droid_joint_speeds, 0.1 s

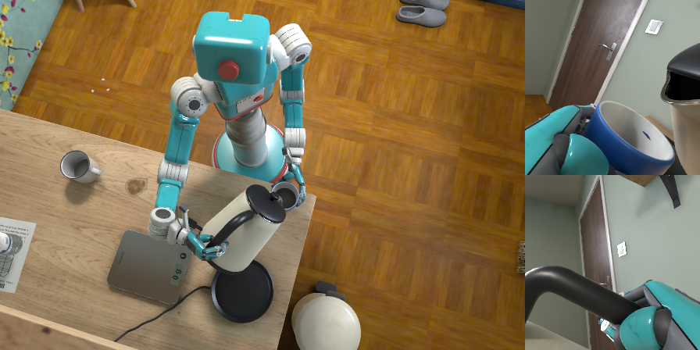R joints 41 37 20 92 91 -63 17, 429 -246 274, 38 89 -25, 85 -24 47, 0, tips 9 30 79, 14 31 81, 2 29 79, -8 28 79, -18 34 70. L joints 9 2 -28 121 5 -40 82, 371 -48 120, 37 -91 -17, -93 -37 0, 63, tips 10 8 81, 13 -74 79, 2 -74 81, -9 -73 80, -19 -70 66. Torso joints 275. Camera 539 -181 1187, -23 10 -97, 48 87 -3

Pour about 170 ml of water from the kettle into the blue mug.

[0.11, 0.09, -0.14, 0.11, -0.12, -0.03, 0.02, 1.00, 0.000, 0.000, 0.000, 0.000, 0.000, 0.000, 0.000, 0.000, 0.000, 0.000, 0.000, 0.000, 0.000, 0.000, 0.000, 0.00, 0.00, 0.00, 0.00, 0.00, 0.00, 0.00, 0.09, 0.000, 0.000, 0.000, 0.000, 0.000, 0.000, 0.000, 0.000, 0.000, 0.000, 0.000, 0.000, 0.000, 0.000, 0.000, 0.000]
